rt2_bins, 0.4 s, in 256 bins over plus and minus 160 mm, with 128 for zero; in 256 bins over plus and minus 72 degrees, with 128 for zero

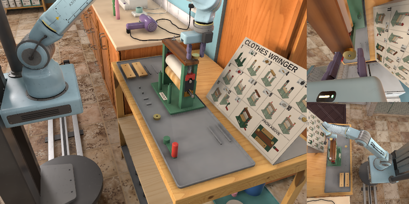R 628 -223 250, 0 0 -100, 100 -1 0, 41. Base. Camera 176 -967 644, 28 76 -58, 94 -34 1

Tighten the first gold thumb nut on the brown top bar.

0 122 139 128 128 128 216 110 128 128 128
